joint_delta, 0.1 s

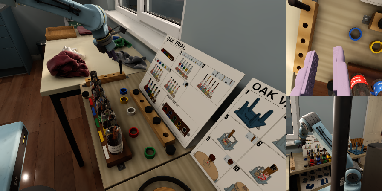R joints -55 38 -52 90 33 55 128, 623 244 182, 37 18 -91, 43 -90 0, 23. Torso joints 406. Base. Camera 460 -444 477, 33 73 -60, 91 -41 1

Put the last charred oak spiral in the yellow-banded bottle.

R524559522393497542517500 B500500500
